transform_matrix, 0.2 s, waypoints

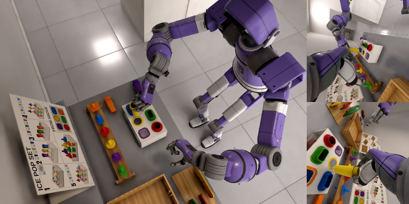R 610 -34 209, 68 -18 -72, 30 95 4, 19, tips 16 24 124, 15 70 125, 7 45 63, -10 43 56. L 581 248 242, 60 -15 -79, 24 97 0, 32, tips 15 -14 124, 15 -80 126, 7 -43 74, -10 -40 66. Base. Camera 788 426 1234, -23 -38 -90, -89 45 3
right matrix: -0.674 0.298 0.676 0.610 0.243 0.954 -0.178 -0.034 -0.697 0.044 -0.715 0.209; gripper: 0.019; thumb: 0.016 0.024 0.124; index: 0.015 0.070 0.125; middle: 0.007 0.045 0.063; ring: -0.010 0.043 0.056
left matrix: -0.766 0.240 0.596 0.581 0.189 0.971 -0.149 0.248 -0.614 -0.001 -0.789 0.242; gripper: 0.032; thumb: 0.015 -0.014 0.124; index: 0.015 -0.080 0.126; middle: 0.007 -0.043 0.074; ring: -0.010 -0.040 0.066
base: 0.000 0.000 0.000

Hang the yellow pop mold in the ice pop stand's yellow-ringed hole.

right matrix: -0.645 0.248 0.723 0.611 0.171 0.969 -0.179 -0.007 -0.745 0.008 -0.667 0.202; gripper: 0.003; thumb: 0.017 0.042 0.119; index: 0.018 0.051 0.120; middle: 0.007 0.044 0.064; ring: -0.010 0.042 0.056
left matrix: -0.766 0.241 0.596 0.581 0.189 0.971 -0.149 0.248 -0.614 -0.002 -0.789 0.242; middle: 0.007 -0.044 0.073; ring: -0.010 -0.041 0.065
